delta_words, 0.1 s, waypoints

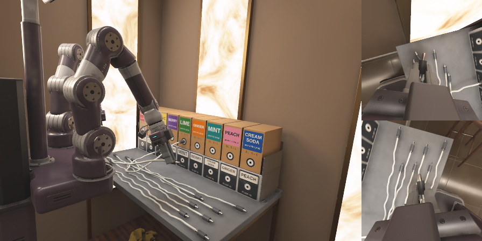R -27 288 790, 41 90 -12, -31 1 -95, 16. L -489 293 1277, -2 92 40, 95 -11 30, 16. Base. Camera 488, 1 16 99, 100 -5 0

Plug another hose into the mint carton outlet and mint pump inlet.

R right 4 up 7 away 7 ccw 4 close 15 L right 19 up 4 near 7 cw 4 tipright 1 close 16
